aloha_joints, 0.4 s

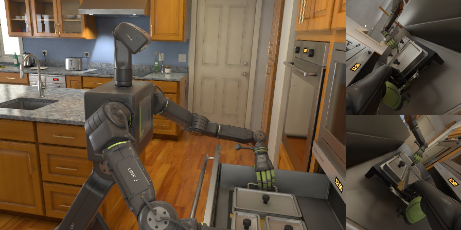R joints 44 37 -40 59 100 -72 -95, 549 -241 844, 19 19 -96, 1 98 19, 30, tips 15 25 124, 21 70 125, 4 71 125, -13 74 121, -27 71 109. L joints 51 29 -41 46 99 -78 -102, 574 217 848, 18 -22 -96, 7 98 -21, 32, tips 15 -24 124, 22 -71 125, 4 -72 125, -12 -72 121, -29 -69 109. Torso joints 471. Base. Camera 355 -984 1487, -15 95 -27, 99 16 2
[0.889, 0.515, -0.708, 0.797, 1.720, -1.357, -1.782, 0.33, 0.015, -0.024, 0.124, 0.022, -0.071, 0.125, 0.004, -0.072, 0.125, -0.012, -0.072, 0.121, -0.029, -0.069, 0.109, 0.770, 0.650, -0.701, 1.022, 1.750, -1.263, -1.657, 0.31, 0.015, 0.025, 0.124, 0.021, 0.070, 0.125, 0.004, 0.071, 0.125, -0.013, 0.074, 0.121, -0.027, 0.071, 0.109, 0.471, 0.000, 0.000, 0.000]

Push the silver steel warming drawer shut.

[0.889, 0.514, -0.709, 0.797, 1.719, -1.358, -1.781, 0.32, 0.015, -0.024, 0.125, 0.021, -0.070, 0.125, 0.004, -0.070, 0.125, -0.012, -0.070, 0.122, -0.028, -0.072, 0.109, 0.771, 0.650, -0.702, 1.022, 1.749, -1.265, -1.656, 0.32, 0.015, 0.024, 0.123, 0.021, 0.070, 0.126, 0.004, 0.070, 0.125, -0.013, 0.070, 0.122, -0.028, 0.074, 0.109, 0.471, 0.000, 0.000, 0.000]
